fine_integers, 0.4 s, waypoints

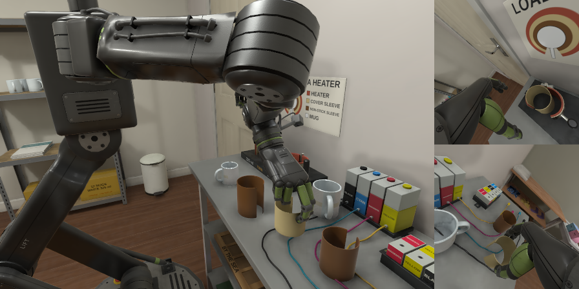R 393 -324 81, 1 0 -100, 8 -100 0, 63, tips 15 8 124, 24 86 125, 6 85 125, -9 40 58, -22 41 53. L 512 102 196, 0 0 -100, -41 -91 0, 93, tips 15 7 124, 24 -101 125, 6 -101 125, -10 -40 66, -21 -39 59. Base. Camera 100 -707 394, 30 90 -32, 94 -33 -5
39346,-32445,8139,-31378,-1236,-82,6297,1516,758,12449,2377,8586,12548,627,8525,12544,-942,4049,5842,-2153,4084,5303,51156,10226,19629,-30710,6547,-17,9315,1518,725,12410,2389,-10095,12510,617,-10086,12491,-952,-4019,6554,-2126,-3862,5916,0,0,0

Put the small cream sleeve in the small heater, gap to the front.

41273,-29774,15902,-30889,-5862,-61,4852,1494,1422,12446,2301,8376,12552,632,8156,12537,-1042,4149,5742,-2133,4089,5263,51140,10250,19638,-30711,6547,-23,9376,1521,814,12407,2388,-10053,12512,611,-10165,12485,-957,-4020,6556,-2068,-3851,5899,-5,1,1
